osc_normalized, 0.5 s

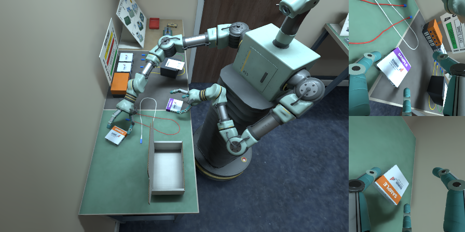R 764 -202 925, 75 45 -49, 66 -61 44, 122, tips 0 -69 147, 59 35 147, -59 35 147. L 389 -196 924, 57 -59 -57, 39 -42 82, 122, tips 0 69 146, 59 -34 147, -59 -34 147. Base. Camera 786 352 1774, -31 -46 -83, -86 51 4

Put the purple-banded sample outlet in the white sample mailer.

[0.115, 0.078, -0.158, 0.000, 0.000, 0.000, -0.72, 0.000, 0.000, 0.000, 0.000, 0.000, 0.000, 0.000, 0.000, 0.000, 0.101, -0.102, -0.159, 0.004, 0.003, 0.003, -0.72, 0.000, 0.000, 0.000, 0.000, 0.000, 0.000, 0.000, 0.000, 0.000, 0.000, 0.000, 0.000]
